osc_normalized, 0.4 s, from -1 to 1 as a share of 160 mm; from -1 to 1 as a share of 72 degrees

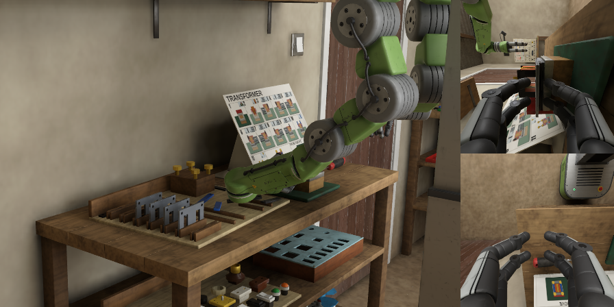R 333 -497 135, 0 0 -100, 0 100 0, 22, tips 18 -19 146, 18 19 147, -18 19 147, -18 -19 146. L 413 -79 73, 1 -100 -4, 1 4 -100, 21, tips 18 18 146, 18 -18 146, -18 -18 146, -18 18 146. Base. Camera -526 1487 536, 58 -78 -22, -80 -60 2

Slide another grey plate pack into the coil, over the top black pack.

[0.000, 0.000, 0.000, 0.000, 0.000, 0.000, 0.65, 0.000, 0.000, 0.000, 0.000, 0.000, 0.000, 0.000, 0.000, 0.000, 0.000, 0.000, 0.000, -0.003, 0.072, -0.002, 0.057, 0.007, -0.007, 0.66, 0.000, 0.000, 0.000, 0.000, 0.000, 0.000, 0.000, 0.000, 0.000, 0.000, 0.000, 0.000, 0.000, 0.000, 0.000]
